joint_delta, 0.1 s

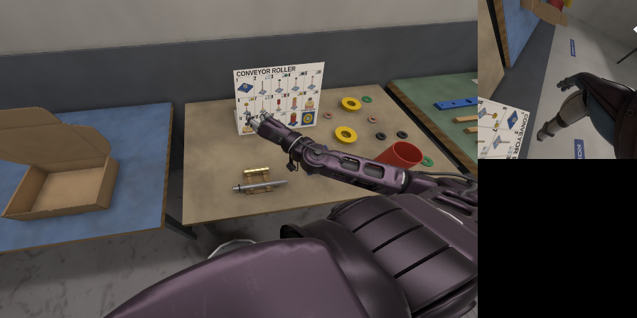R joints -19 68 -11 133 -48 -24 38, 452 -239 293, 93 -24 -28, 32 89 32, 81, tips 13 -11 103, 20 89 104, 5 90 105, -9 34 55, -18 32 50. Torso joints 767. Base. Camera 114 -28 693, 49 -19 -85, -36 -93 0

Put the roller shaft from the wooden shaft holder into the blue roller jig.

R457381471526584349581500t500500500m500500500r500500500l500500500 B500500500
